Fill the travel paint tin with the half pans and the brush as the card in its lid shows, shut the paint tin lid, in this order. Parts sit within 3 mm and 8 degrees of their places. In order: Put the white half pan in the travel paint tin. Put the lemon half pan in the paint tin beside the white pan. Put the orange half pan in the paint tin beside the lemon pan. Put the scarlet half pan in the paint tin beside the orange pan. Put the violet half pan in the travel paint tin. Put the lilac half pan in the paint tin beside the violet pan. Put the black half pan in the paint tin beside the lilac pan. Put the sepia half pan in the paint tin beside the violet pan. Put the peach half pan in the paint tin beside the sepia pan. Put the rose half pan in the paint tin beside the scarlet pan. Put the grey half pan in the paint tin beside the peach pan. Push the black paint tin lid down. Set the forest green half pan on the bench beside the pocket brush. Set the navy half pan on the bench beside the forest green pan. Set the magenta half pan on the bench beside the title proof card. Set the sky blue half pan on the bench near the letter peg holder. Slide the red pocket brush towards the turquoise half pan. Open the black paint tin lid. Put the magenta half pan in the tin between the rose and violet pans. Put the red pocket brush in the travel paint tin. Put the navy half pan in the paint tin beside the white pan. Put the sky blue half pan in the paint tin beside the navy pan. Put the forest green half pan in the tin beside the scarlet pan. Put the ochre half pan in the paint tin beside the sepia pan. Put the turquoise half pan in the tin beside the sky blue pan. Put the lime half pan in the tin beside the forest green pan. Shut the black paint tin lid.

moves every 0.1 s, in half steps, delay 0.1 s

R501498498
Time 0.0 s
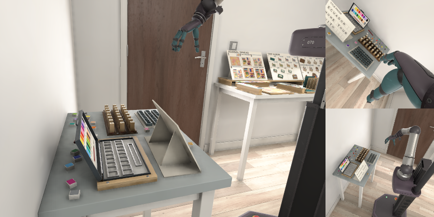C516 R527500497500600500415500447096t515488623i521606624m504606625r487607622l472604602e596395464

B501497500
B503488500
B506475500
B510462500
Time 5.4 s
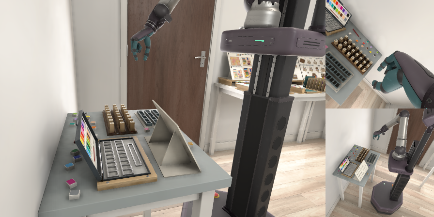C516 R472514486501600500417500445015t515524624i515564625m506544574r490540566l478539559e544391496

R476536364499498502500m500500501
R476538364499498502500
R477540367
R477544367500496500500
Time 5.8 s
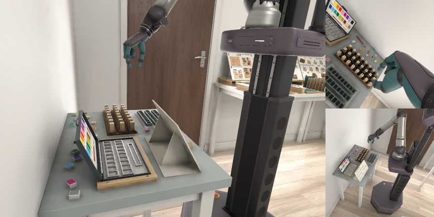C516 R468520465500600500417500444016t515525625i516568626m506543575r490540566l479539560e537396496

R476552369
R478560370
R477568372502498501500e430614531
R479572377501498503500e429628528
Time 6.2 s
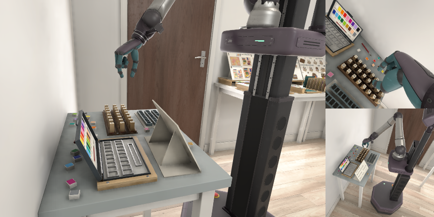C516 R464529444501600500418501442015t515525625i516568626m506544575r490540566l479539560e526408498

R479574381e429632515
R481574387499498502500e429628495
R480572393e434618480
R485568402e441606470
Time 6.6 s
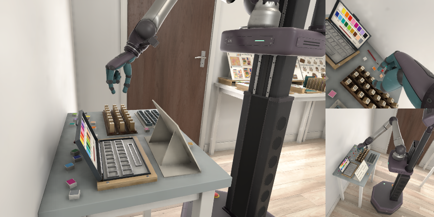C516 R460541426500600500419500441015t515525625i516568626m506544575r490540566l479539560e515428498

R489556421e455584470
R493534450e473552478
R498516477e487528489
Re495512496
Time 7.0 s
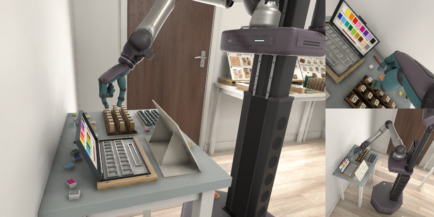C516 R458548416500600500419500441015t515525625i516568626m506544575r490540566l479539560e509438494

hold
R503498499500498500500
hold
hold
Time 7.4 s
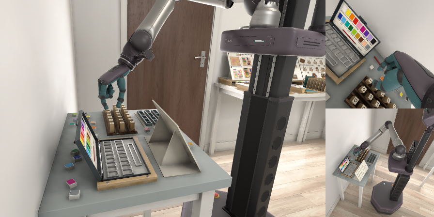C516 R458548416500600500419500441015t515525625i516568626m506544575r490540566l479539560e509438494

hold
R486522491500512500500
R470548479500524500500e481578489
R453572469500536500500e474612476
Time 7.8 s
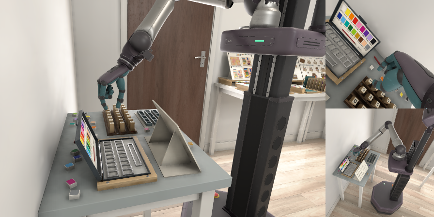C516 R457550416500600500418500443015t515525625i516568626m506544575r490540566l479539560e509438494

R445584463500540500500
R444586464500542500500
R449578467501538503500
R465556476501528503500
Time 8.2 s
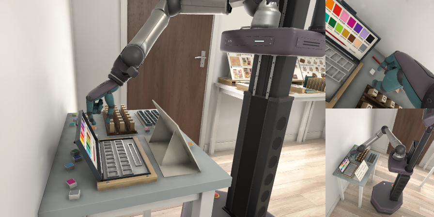C516 R448564409501600500407501464015t515525625i516568626m506544575r490540566l479539560e503459486

hold
hold
hold
hold
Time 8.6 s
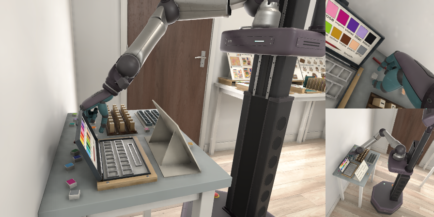C516 R445568408500600500405500470015t515525625i516568626m506544575r490540566l479539560e502464483

hold
hold
hold
R503496499
Re504504506
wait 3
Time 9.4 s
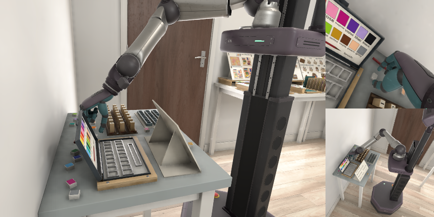C516 R445568408500600500405500470015t515525625i516568626m506544575r490540566l479539560e503464483

hold
R502508501500508500500
R502516501500514500500
R502522501500514500500
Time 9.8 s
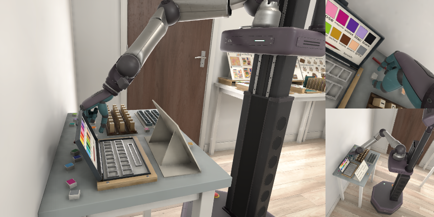C516 R445569408500600500404500473015t515525625i516568626m506544575r490540566l479539560e503466483

R502522501
hold
hold
hold
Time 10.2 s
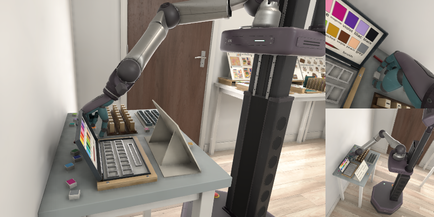C516 R445572408500600500403500477015t515525625i516568626m506544575r490540566l479539560e503468482

Rt500507500i500494500
hold
R502500501i500493500
Rt499506500i500493500
